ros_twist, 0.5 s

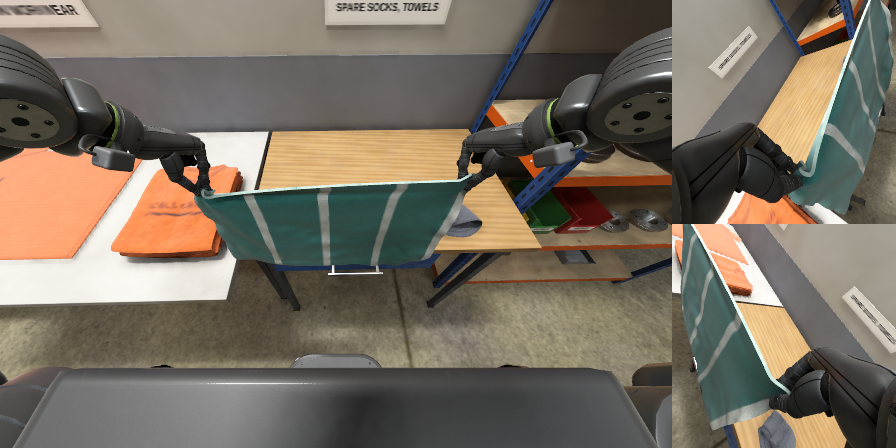R 405 -224 1128, -5 -2 -100, 87 49 -6, 0, tips 14 32 105, 23 41 105, 6 39 105, -8 36 47, -18 35 42. L 399 228 1128, -5 2 -100, -89 46 5, 0, tips 16 -26 105, 20 -40 105, 5 -37 104, -9 -36 47, -19 -35 43. Base. Head 0 55. Camera 125 0 1403, 57 0 -82, 0 -100 0

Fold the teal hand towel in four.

right_twist: {linear: {x: -0.058, y: 0.000, z: -0.163}, angular: {x: -0.06, y: 0.09, z: -0.01}}
right_gripper: {position: 0.000}
right_thumb: {thumb_x: 0.000, thumb_y: 0.000, thumb_z: 0.000}
right_index: {index_x: 0.000, index_y: 0.000, index_z: 0.000}
right_middle: {middle_x: 0.000, middle_y: 0.000, middle_z: 0.000}
right_ring: {ring_x: 0.000, ring_y: 0.000, ring_z: 0.000}
right_little: {little_x: 0.000, little_y: 0.000, little_z: 0.000}
left_twist: {linear: {x: -0.060, y: 0.008, z: -0.161}, angular: {x: 0.06, y: 0.10, z: 0.01}}
left_gripper: {position: 0.000}
left_thumb: {thumb_x: 0.000, thumb_y: 0.000, thumb_z: 0.000}
left_index: {index_x: 0.000, index_y: 0.000, index_z: 0.000}
left_middle: {middle_x: 0.000, middle_y: 0.000, middle_z: 0.000}
left_ring: {ring_x: 0.000, ring_y: 0.000, ring_z: 0.000}
left_little: {little_x: 0.000, little_y: 0.000, little_z: 0.000}
cmd_vel: {linear: {x: 0.000, y: 0.000}, angular: {z: 0.000}}
head: {pan: 0.00, tilt: 0.00}
